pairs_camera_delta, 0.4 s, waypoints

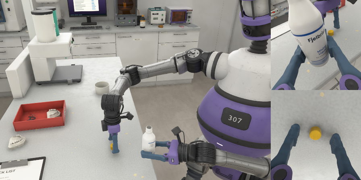R -94 232 969, -1 88 47, 28 45 -85, 70. L 45 224 841, -93 1 35, 32 -44 84, 41. Camera 687, 0 -88 -47

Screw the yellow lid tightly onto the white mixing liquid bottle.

R: position x=-1 y=+10 z=+5 rotation rx=+0.0 ry=+0.2 rz=-0.5 | L: position x=+0 y=+0 z=+0 rotation rx=+0.0 ry=-0.1 rz=+0.0 grip=-10
